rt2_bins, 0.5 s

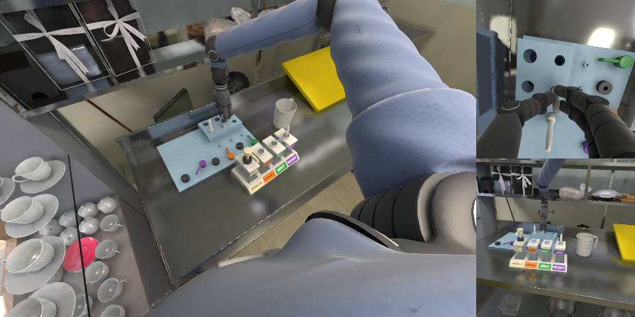R 877 -274 127, 1 0 -100, -97 -25 -1, 0, tips 0 -12 176, 15 6 177, -15 14 178. Head -24 53. Camera 126 -36 801, 54 -24 -81, -40 -92 0

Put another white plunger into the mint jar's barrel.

0 127 128 168 128 128 128 255 128 129 128 128 127 128 128 126 127 128 128
